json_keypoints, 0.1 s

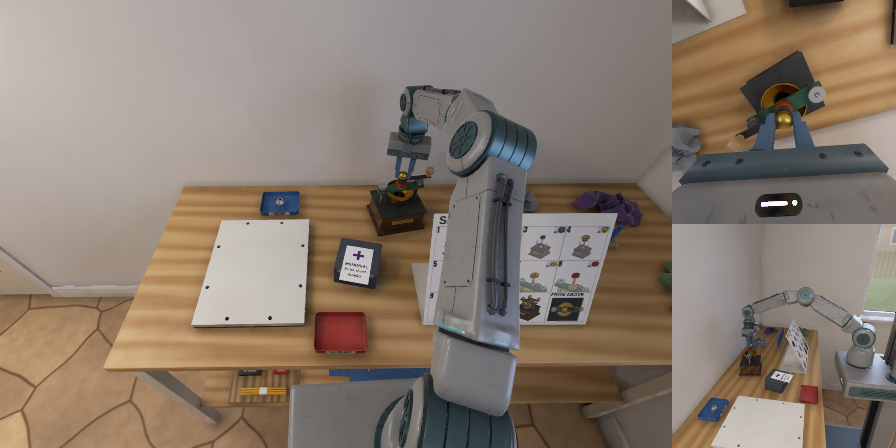R 723 -88 192, 0 0 -100, 26 97 0, 23. Base. Head -3 49. Camera 2 146 800, 66 -3 -75, -5 -100 0
{"arm": {"points": [723.3, -88.3, 311.7, 717.6, -108.8, 191.6, 728.9, -67.1, 191.7]}, "base": [0.0, 0.0, 0.000], "head": [-0.051, 0.849]}

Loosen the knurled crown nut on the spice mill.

{"arm": {"points": [722.6, -88.4, 311.4, 726.2, -97.5, 191.4, 720.4, -78.2, 191.4]}}
